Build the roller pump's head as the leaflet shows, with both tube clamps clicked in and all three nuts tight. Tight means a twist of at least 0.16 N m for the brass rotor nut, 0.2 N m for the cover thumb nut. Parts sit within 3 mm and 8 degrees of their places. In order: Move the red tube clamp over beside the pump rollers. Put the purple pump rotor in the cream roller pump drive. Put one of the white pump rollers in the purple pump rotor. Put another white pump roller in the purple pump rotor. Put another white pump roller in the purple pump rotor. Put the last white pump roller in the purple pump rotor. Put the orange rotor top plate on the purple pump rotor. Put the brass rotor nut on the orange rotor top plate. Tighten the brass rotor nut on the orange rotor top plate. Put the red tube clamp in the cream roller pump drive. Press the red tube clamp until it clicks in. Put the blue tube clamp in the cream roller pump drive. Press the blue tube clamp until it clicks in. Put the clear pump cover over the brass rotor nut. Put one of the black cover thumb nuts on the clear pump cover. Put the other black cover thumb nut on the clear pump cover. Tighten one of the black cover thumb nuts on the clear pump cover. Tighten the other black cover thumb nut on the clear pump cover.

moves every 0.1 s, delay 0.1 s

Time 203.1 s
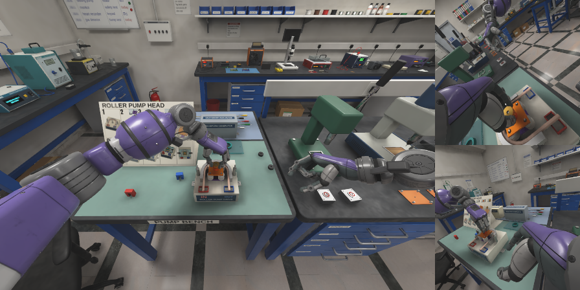C541 R559591313432571482474500597026t515518624i515575625m506544574r490540566e624547230 L498605341499600501404499528016t517469624i523438625m506438625r490458556e429562296 E500541

L501500501499558500500t500500499i499500500m499500500r500501501
L501500500499529500500t500501500i499499500m500499500
L501500500500486500500t499501500i500499500m500498500
L500500500500454500500t498501500i500498500m500497500e451517485
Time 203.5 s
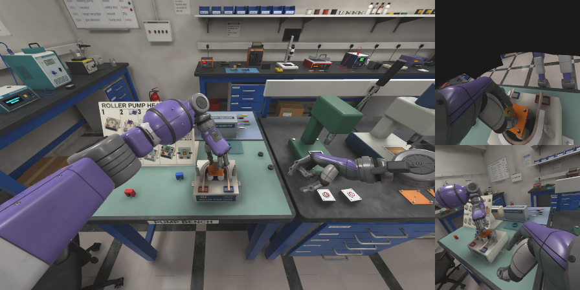C541 R559592313432571482474500597026t515518624i515575625m506544574r490540566e624547229 L498605341500600500425500566020t518472624i523437625m506437625r490459557e443557300 E500541

L498500499500444500500t499501500i500497500m500496500
L499500499500443500500t499505500i500493500m500494500r500501504
L501500500500444499500i500493500r500501506
L501500500500445499500i501496500e475515480
